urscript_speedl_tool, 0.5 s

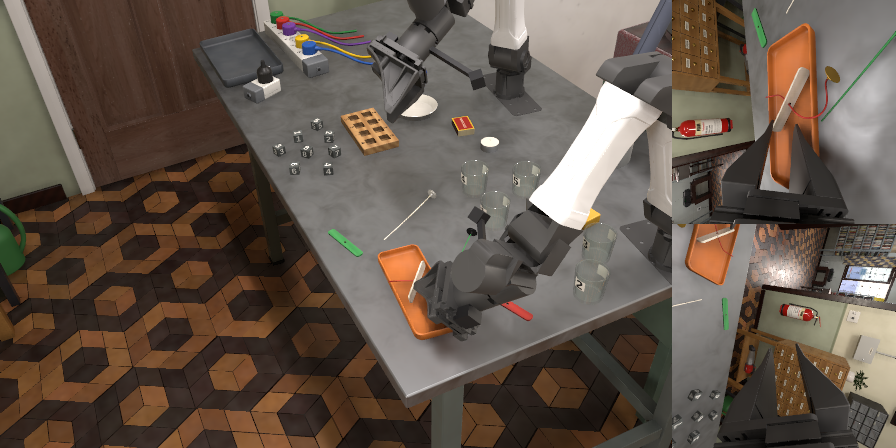R 42 593 985, -66 45 -60, -11 -85 -51, 30. L 74 799 779, -70 65 30, 67 74 -3, 27. Camera 828, -6 64 77, 100 9 0

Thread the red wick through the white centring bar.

speedl(in_tool([0.000, 0.000, 0.000, 0.00, 0.00, 0.00]), a=5) # right
rq_move(153) # right
speedl(in_tool([-0.023, -0.009, -0.099, -0.08, 0.01, -0.04]), a=5) # left
rq_move(164) # left
